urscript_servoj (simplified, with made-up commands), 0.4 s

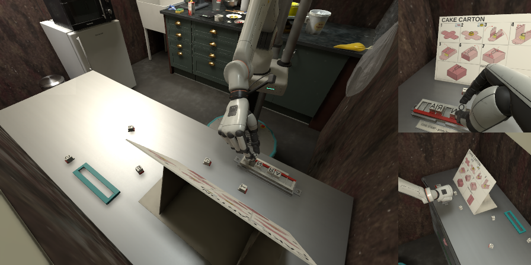R joints 5 23 116 109 25 -90, 719 83 75, 22 56 -80, 95 -30 5, 5, tips 21 47 176, 22 82 178, 10 63 90, -14 60 79, -31 59 72. Torso joints 512. Base. Camera 1152 39 585, -65 -24 -72, -34 94 1
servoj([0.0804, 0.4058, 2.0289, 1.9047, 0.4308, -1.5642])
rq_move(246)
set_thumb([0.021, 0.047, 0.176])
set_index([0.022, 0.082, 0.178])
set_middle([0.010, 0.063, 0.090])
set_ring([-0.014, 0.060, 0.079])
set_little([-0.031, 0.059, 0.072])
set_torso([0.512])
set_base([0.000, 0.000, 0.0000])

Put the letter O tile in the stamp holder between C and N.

servoj([0.0787, 0.4472, 2.0203, 1.9625, 0.4533, -1.6314])
rq_move(255)
set_thumb([0.022, 0.062, 0.172])
set_index([0.024, 0.067, 0.173])
set_ring([-0.015, 0.060, 0.079])
set_little([-0.030, 0.059, 0.073])
